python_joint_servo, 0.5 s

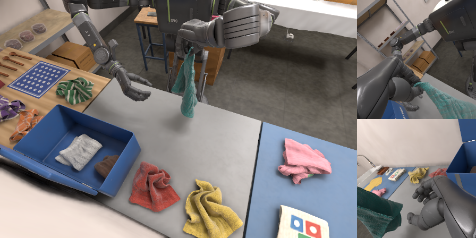R joints 108 43 -124 98 32 13 136, 533 -35 1002, -19 89 -40, 98 21 0, 33, tips 15 23 124, 21 71 125, 4 71 125, -13 71 122, -27 73 110. L joints 108 22 -77 42 148 -115 -80, 493 124 1181, -21 -27 -94, 56 75 -34, 0, tips 14 -39 125, 19 -52 126, 5 -51 126, -13 -48 121, -27 -49 109. Torso joints 264. Base. Camera 969 207 1514, -53 -14 -84, -25 97 0
right.servo_j([1.880, 0.753, -2.156, 1.706, 0.562, 0.230, 2.368])
right.gripper.move(0.033)
right.move_thumb(0.015, 0.023, 0.124)
right.move_index(0.021, 0.071, 0.125)
right.move_middle(0.004, 0.071, 0.125)
right.move_ring(-0.013, 0.071, 0.122)
right.move_little(-0.027, 0.073, 0.110)
left.servo_j([1.877, 0.381, -1.349, 0.727, 2.580, -2.004, -1.389])
left.gripper.move(0.000)
left.move_thumb(0.014, -0.039, 0.125)
left.move_index(0.019, -0.052, 0.126)
left.move_middle(0.005, -0.051, 0.126)
left.move_ring(-0.013, -0.048, 0.121)
left.move_little(-0.027, -0.049, 0.109)
torso.move(0.264)
base.move(0.000, 0.000, 0.000)

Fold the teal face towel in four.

right.move_index(0.021, 0.072, 0.125)
right.move_middle(0.004, 0.070, 0.125)
right.move_ring(-0.012, 0.070, 0.122)
right.move_little(-0.028, 0.073, 0.110)
left.move_thumb(0.018, -0.064, 0.115)
left.move_index(0.019, -0.037, 0.120)
left.move_middle(0.005, -0.043, 0.122)
left.move_ring(-0.013, -0.047, 0.121)
